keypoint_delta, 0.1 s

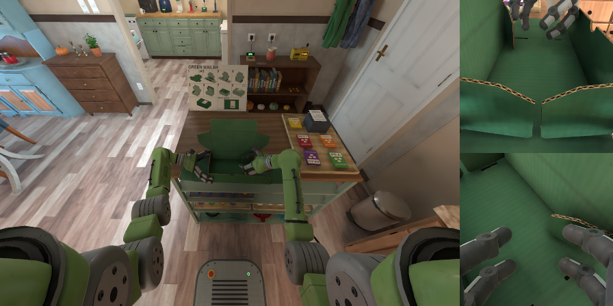R 85 628 451, -54 72 44, 61 -3 79, 47, tips 18 -30 146, 18 33 147, -18 30 147, -18 -29 146. L -82 648 451, 95 30 -2, -3 0 -100, 126, tips 18 81 139, 18 -80 141, -18 -79 142, -18 81 141. Base. Head 0 50. Camera 1579, 0 77 64, 100 0 0

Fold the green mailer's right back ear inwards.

R542491492494496502510506500t500500500i500504500m500500500r500498500 L500501499499504500501501500t500480506i500539510m500548507r500442507 B500500500 E500500
